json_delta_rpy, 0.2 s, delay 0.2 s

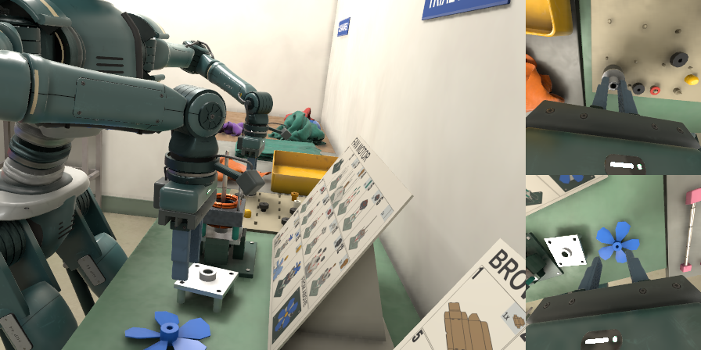R 361 -300 125, 1 1 -100, 1 -100 -1, 43. L 337 376 63, -1 0 -100, 0 -100 0, 18. Base. Camera 520 -864 421, -12 96 -27, 98 15 11

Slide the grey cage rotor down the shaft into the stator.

{"left": {"position": {"x": -0.2, "y": -0.1, "z": 10.2}, "grip": 0.00}}
